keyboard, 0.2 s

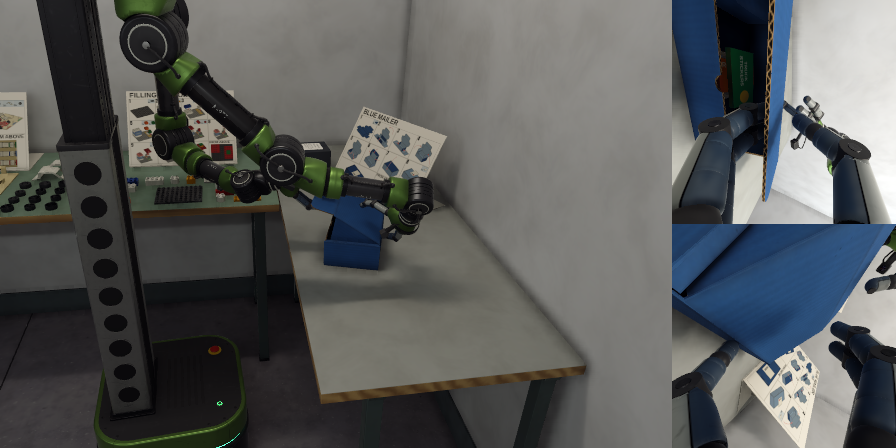R 139 693 1373, -54 39 75, -52 -85 7, 98, tips 0 -59 145, 12 57 147, -12 57 147. L 0 643 1404, 92 39 -1, 39 -92 -5, 17, tips 0 18 145, 12 -16 146, -12 -16 146. Base. Camera 1613, 2 46 89, 100 -4 0

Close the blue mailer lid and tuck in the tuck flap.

R> d1 r1 i1 e1 j1 x1 L> a1 r8 q1 l1 z5
